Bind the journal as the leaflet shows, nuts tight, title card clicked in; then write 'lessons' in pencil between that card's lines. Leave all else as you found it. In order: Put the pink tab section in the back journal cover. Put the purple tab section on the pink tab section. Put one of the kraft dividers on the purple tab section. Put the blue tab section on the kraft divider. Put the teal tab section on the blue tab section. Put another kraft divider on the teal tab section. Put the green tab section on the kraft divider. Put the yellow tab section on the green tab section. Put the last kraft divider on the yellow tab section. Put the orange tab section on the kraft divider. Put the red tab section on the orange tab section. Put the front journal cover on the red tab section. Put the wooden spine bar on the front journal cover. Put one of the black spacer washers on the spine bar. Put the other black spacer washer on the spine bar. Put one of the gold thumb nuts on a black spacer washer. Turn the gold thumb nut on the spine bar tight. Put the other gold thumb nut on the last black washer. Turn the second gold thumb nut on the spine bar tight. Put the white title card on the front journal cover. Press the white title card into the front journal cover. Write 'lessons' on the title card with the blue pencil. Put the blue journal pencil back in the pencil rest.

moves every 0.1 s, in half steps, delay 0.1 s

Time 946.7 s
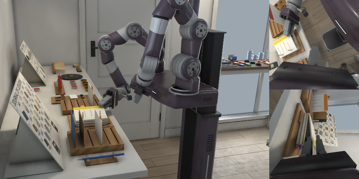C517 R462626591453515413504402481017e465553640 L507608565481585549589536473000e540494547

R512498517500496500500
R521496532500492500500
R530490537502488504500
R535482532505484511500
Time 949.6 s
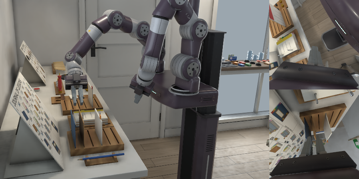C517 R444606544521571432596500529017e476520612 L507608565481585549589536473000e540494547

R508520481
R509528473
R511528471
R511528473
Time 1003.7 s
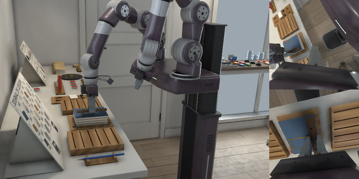C517 R455623566501600500529500404021e483509596 L507591565481585549589536473000e540477547

R502508502
R502512502
R500498500
R502494500
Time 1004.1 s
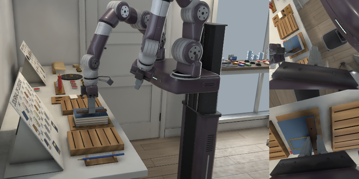C517 R455624566501600500529500404021e483510596 L507591565481585549589536473000e540477547

hold
R504498502
hold
hold
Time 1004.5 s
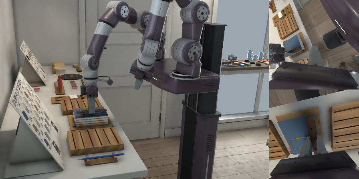C517 R455623566501600500529500404021e483509596 L507591565481585549589536473000e540477547

hold
R502500502
R502502502
R502504502
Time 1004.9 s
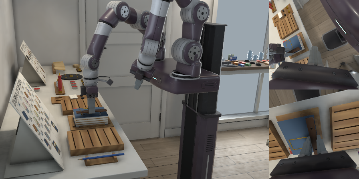C517 R455623566501600500529500404021e483509596 L507591565481585549589536473000e540477547

hold
R502502502
R502504502
R502504502
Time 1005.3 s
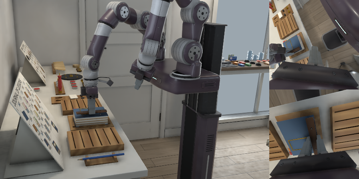C517 R455624566501600500529500404021e483510596 L507591565481585549589536473000e540477547

R502504502
hold
R502502502
R502504502
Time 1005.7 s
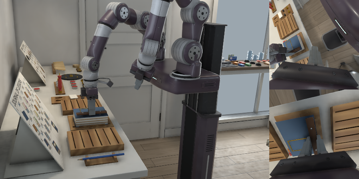C517 R455625566501600500529500404021e482511596 L507591565481585549589536473000e540477547

R502504502
R502504502
hold
R502504502
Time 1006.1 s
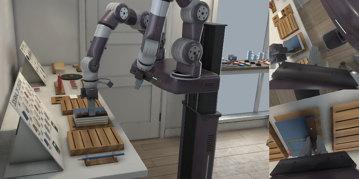C517 R455626566501600500529500404021e482511595 L507591565481585549589536473000e540477547

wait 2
R502502502
R504502504
R504502502
R502504500
hold
R502502500
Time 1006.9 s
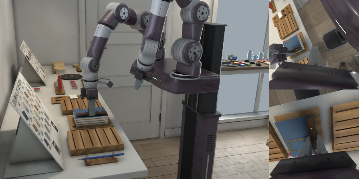C517 R455626566501600501529500404021e482511595 L507591565481585549589536473000e540477547

R500502500
R500502502
R498502502
R500504504
hold
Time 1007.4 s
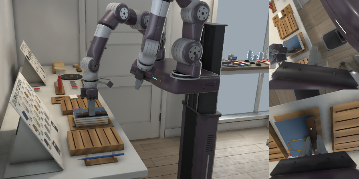C517 R455626566501600500529500404021e482511595 L507591565481585549589536473000e540477547

R501502506
hold
R504502504
R504500502
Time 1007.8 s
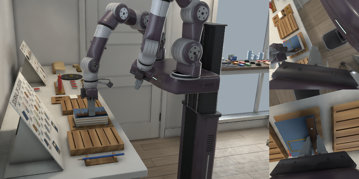C517 R455626566501600500529500404021e482511596 L507591565481585549589536473000e540477547

R504500502
R502502502
hold
R502502502
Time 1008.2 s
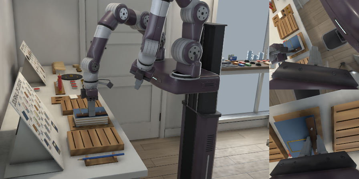C517 R455627566501600500529500404021e482512595 L507591565481585549589536473000e540477547

hold
R502502502
R502502502
R502502502
R502504502
hold
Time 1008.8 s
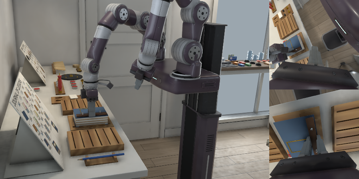C517 R455627566501600501529500404021e482512595 L507591565481585549589536473000e540477547

R502504502
R502504502500500502500
hold
hold
R502498502
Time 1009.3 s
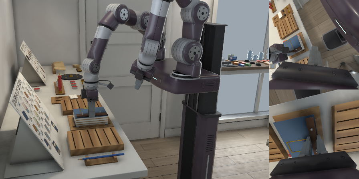C517 R455628566500600501529501404021e482512595 L507591565481585549589536473000e540477547

hold
hold
hold
hold
hold
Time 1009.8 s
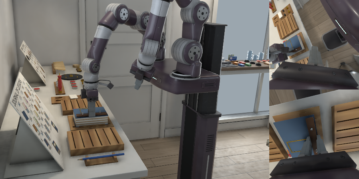C517 R455627566500600501529501404021e482512595 L507591565481585549589536473000e540477547

R500498502500500500515
R500498502500500500513
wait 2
R502496502
R502476502
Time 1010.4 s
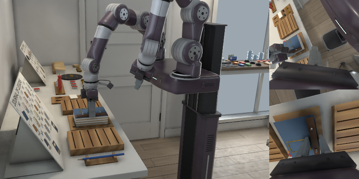C517 R455627566500600501529501404034e482512595 L507591565481585549589536473000e540477547

R501456508
R493452529
R484462555
R476472580
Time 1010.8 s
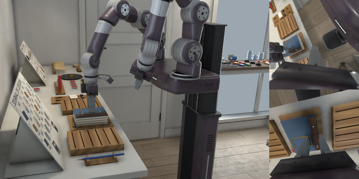C517 R454620569500600501529501404034e483506598 L507591565481585549589536473000e540477547

R470480597
R466486611
R464490617
R466494619
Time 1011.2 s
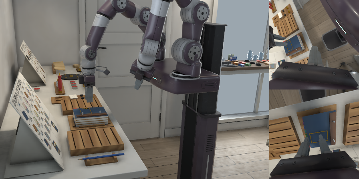C517 R448616588500600500529500404034e480500610 L507591565481585549589536473000e540477547

R466498619
R465504621
R468510619
R468514619
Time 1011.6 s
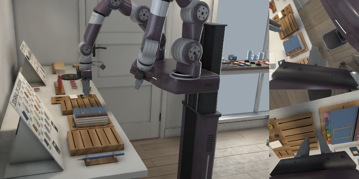C517 R441615613500600500529500404034e474498626 L507591565481585549589536473000e540477547

R470520618502500502500
R470526616
R473530610
R476530594
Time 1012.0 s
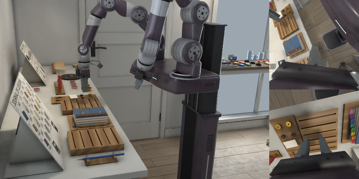C517 R435620638500600499529499404034e468501641 L507591565481585549589536473000e540477547

R482528575
R486530557
R489534545
R491536533
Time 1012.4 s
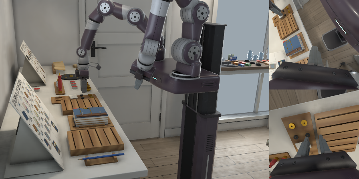C517 R430627655500600499529499404034e464507652 L506591566481585549589536473000e540477547

R493536525
R496522516
R499506506
hold
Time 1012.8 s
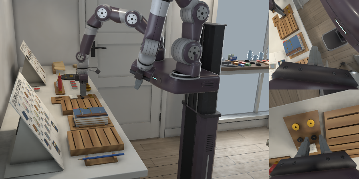C517 R429634661500600500529500404034e461514656 L506591566481585549589536473000e540477547

hold
hold
hold
R502498498
hold
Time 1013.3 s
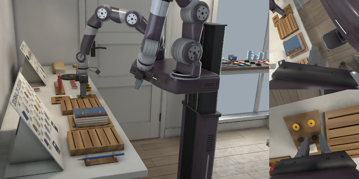C517 R429634661500600500529500404034e461514656 L506591565481585549589536473000e540477547

R502498498
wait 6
R500504500
R498508500
R498508500
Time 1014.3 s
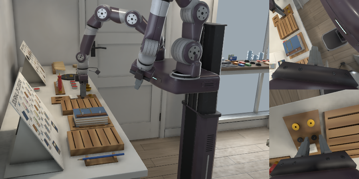C517 R429634661500600500529500404034e461514656 L507591565481585549589536473000e540477547

R498506500
R500508500
R502508500
R502506498
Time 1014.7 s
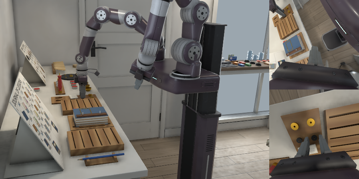C517 R428637661500600500529500404034e460516656 L506591565481585549589536473000e540477547

R502506498
R502508500
R502506500
hold
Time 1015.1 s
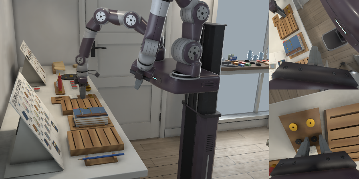C517 R428638661500600500529500404034e459518656 L507591565481585549589536473000e540477547

hold
hold
R502498500500500500474
hold
hold
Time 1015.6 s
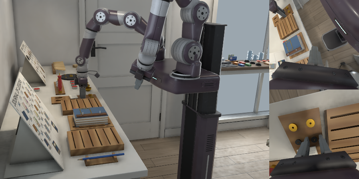C517 R428639661500600500529500404029e459518656 L507591565481585549589536473000e540477547

hold
hold
hold
R502486498
R502466498
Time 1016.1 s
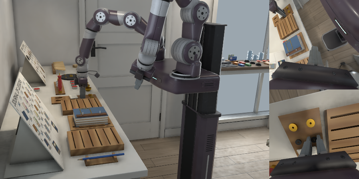C517 R428639661500600500529500404020e459519656 L507591566481585549589536473000e540477547

R507452489
R515448471
R521454450
R529462433
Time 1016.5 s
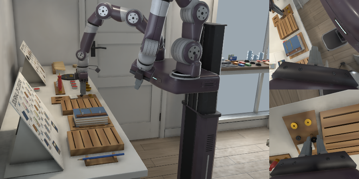C517 R429629657499600500529501404020e462511654 L507591566481585549589536473000e540477547

R535466415
R540470404
R545472396
R545474392
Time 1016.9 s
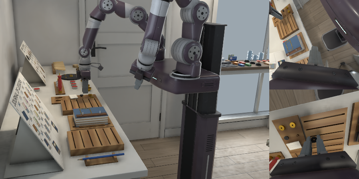C517 R436622638499600501529501404020e467503642 L506591565481585549589536473000e540477547

R545478392
R546480390
R548482390
R546486390
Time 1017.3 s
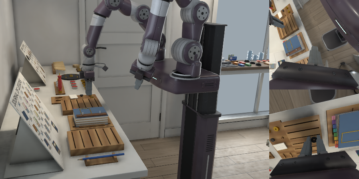C517 R445618615499600501529502404020e474498627 L507591565481585549589536473000e540477547

R546490390
R546492390
R546496390
R543498392
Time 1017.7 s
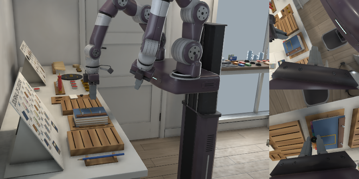C517 R453616591499600502529502404020e482497613 L507591565481585549589536473000e540477547

R540502406496500498500
R534502423
R524506442
R518512462
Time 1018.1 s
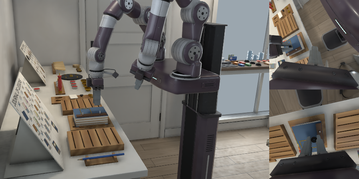C517 R460616572500600501529501404020e487500602 L507591565481585549589536473000e540477547

R510512477
R505506490
hold
hold
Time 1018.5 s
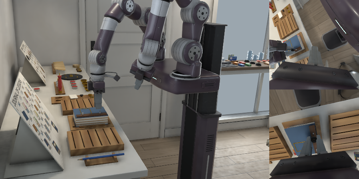C517 R462618568500600500529500404020e488503598 L507591565481585549589536473000e540477547

hold
hold
R502498504
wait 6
R502500502
R504504504
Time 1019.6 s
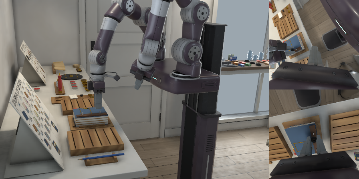C517 R462618568500600500529500404020e488503598 L507591565481585549589536473000e540477547

R506506505
R508506503
R508508503
R508508505
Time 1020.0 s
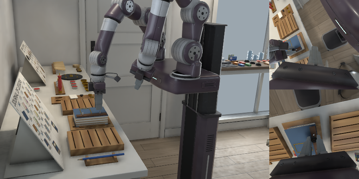C517 R463620569500600500529500404020e488504598 L507591565481585549589536473000e540477547

R506506505
R506506503
R506508503
R504508502
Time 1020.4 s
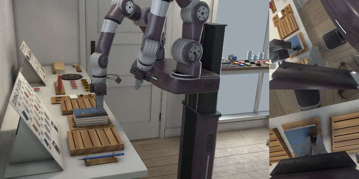C517 R464622569500600500529500404020e488505597 L507591565481585549589536473000e540477547

R502508502
R502510502
R502510502
R502510500
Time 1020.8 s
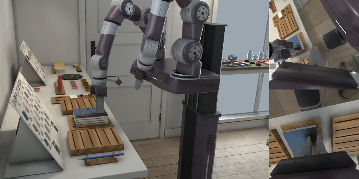C517 R464624569500600500529500404020e488506597 L507591565481585549589536473000e540477547

R502510502
R502510502
R502506502
hold
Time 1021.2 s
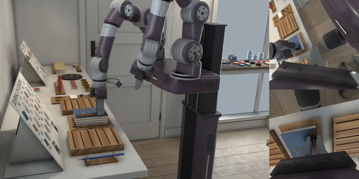C517 R464626569500600500529500404020e487508596 L507591565481585549589536473000e540477547

R502502502
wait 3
R500500502500500500515
R502500502500500500514
hold
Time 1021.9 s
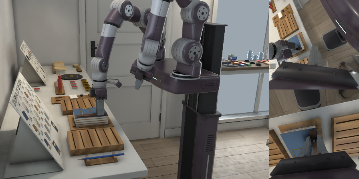C517 R464626569500600500529500404035e487508596 L507591565481585549589536473000e540477547

R502498502
R500494502
R502478502
R501460506
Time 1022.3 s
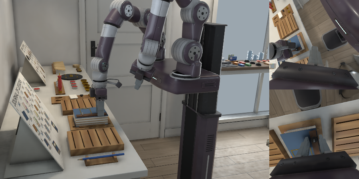C517 R464626569500600500529500404034e487508596 L507591565481585549589536473000e540477547

R493456525
R481462546
R471470569
R465480585
